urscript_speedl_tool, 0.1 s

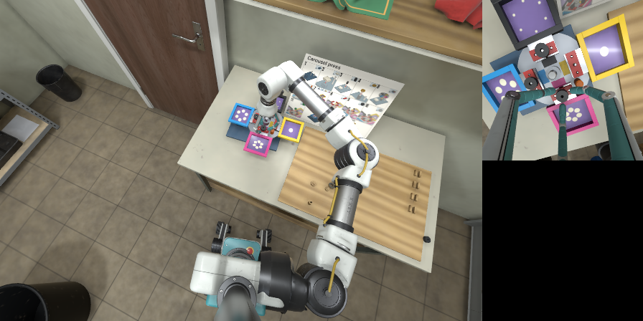R 100 851 489, 1 100 -1, 31 -1 -95, 35, tips 0 -24 200, 21 12 200, -21 12 200. Base. Camera 958, 0 93 36, 100 0 0

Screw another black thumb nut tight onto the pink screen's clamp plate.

speedl(in_tool([0.003, 0.000, 0.005, 0.04, 0.05, -2.21]), a=5)
rq_move(205)
set_thumb([0.000, 0.000, 0.000])
set_index([0.000, 0.000, 0.000])
set_middle([0.000, 0.000, 0.000])
set_base([0.000, 0.000, 0.00])
